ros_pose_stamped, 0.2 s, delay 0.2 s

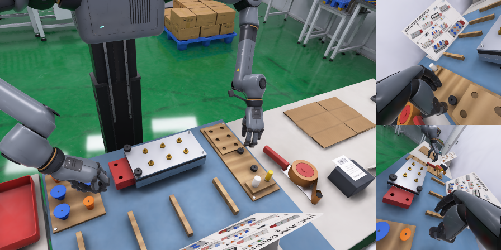R 475 -236 184, 0 1 -100, 35 94 1, 39, tips 17 19 123, 26 74 125, 6 75 124, -13 40 67. L 439 367 97, 1 0 -100, -93 36 -1, 39, tips 17 -19 124, 26 -74 124, 6 -75 125, -13 -40 66. Base. Camera 937 -230 821, -62 39 -68, 46 88 9
right_pose: {position: {x: 0.4754, y: -0.2360, z: 0.1835}, orientation: {x: -0.176, y: -0.984, z: -0.003, w: 0.001}}
right_gripper: {position: 0.0385}
right_thumb: {thumb_x: 0.0168, thumb_y: 0.0193, thumb_z: 0.1235}
right_index: {index_x: 0.0260, index_y: 0.0741, index_z: 0.1248}
right_middle: {middle_x: 0.0056, middle_y: 0.0746, middle_z: 0.1243}
right_ring: {ring_x: -0.0131, ring_y: 0.0405, ring_z: 0.0670}
left_pose: {position: {x: 0.4391, y: 0.3670, z: 0.0968}, orientation: {x: -0.567, y: 0.824, z: -0.005, w: 0.003}}
left_gripper: {position: 0.0393}
left_thumb: {thumb_x: 0.0170, thumb_y: -0.0188, thumb_z: 0.1236}
left_index: {index_x: 0.0261, index_y: -0.0745, index_z: 0.1244}
left_middle: {middle_x: 0.0056, middle_y: -0.0747, middle_z: 0.1245}
left_ring: {ring_x: -0.0131, ring_y: -0.0402, ring_z: 0.0664}
base: {forward: 0.0000, left: 0.0000, turn_left: 0.000}

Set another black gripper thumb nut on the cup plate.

right_pose: {position: {x: 0.4757, y: -0.2362, z: 0.1833}, orientation: {x: -0.176, y: -0.984, z: -0.003, w: 0.001}}
right_gripper: {position: 0.0389}
right_thumb: {thumb_x: 0.0169, thumb_y: 0.0191, thumb_z: 0.1235}
right_index: {index_x: 0.0261, index_y: 0.0740, index_z: 0.1247}
right_middle: {middle_x: 0.0056, middle_y: 0.0748, middle_z: 0.1243}
right_ring: {ring_x: -0.0132, ring_y: 0.0407, ring_z: 0.0672}
left_pose: {position: {x: 0.4390, y: 0.3706, z: 0.0632}, orientation: {x: -0.569, y: 0.823, z: -0.003, w: 0.005}}
left_gripper: {position: 0.0390}
left_thumb: {thumb_x: 0.0171, thumb_y: -0.0189, thumb_z: 0.1237}
left_index: {index_x: 0.0262, index_y: -0.0746, index_z: 0.1244}
left_middle: {middle_x: 0.0056, middle_y: -0.0743, middle_z: 0.1251}
left_ring: {ring_x: -0.0131, ring_y: -0.0402, ring_z: 0.0665}
base: {forward: 0.0000, left: 0.0001, turn_left: 0.000}
